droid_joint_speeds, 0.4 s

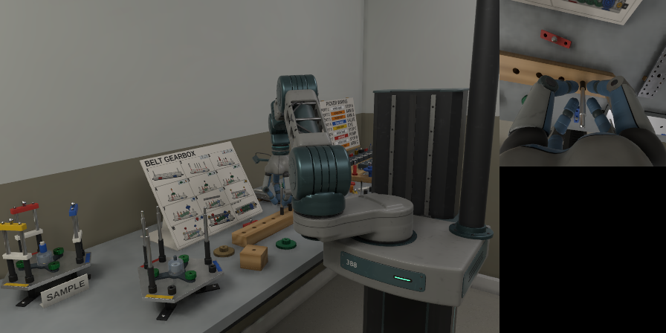R joints 29 105 46 72 0 62 79, -131 -426 91, 0 1 -100, -83 55 0, 28, tips 0 -23 157, 23 0 158, 0 24 158, -24 0 157. Torso joints 587. Base. Camera 901 335 492, -74 -64 -22, -65 76 -4

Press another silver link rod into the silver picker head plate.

[-0.01, 0.01, 0.12, 0.01, 0.00, -0.13, 0.00, 0.82, 0.000, 0.000, 0.000, 0.000, 0.000, 0.000, 0.000, 0.000, 0.000, 0.000, 0.000, 0.000, 0.000, 0.000, 0.000, 0.000]
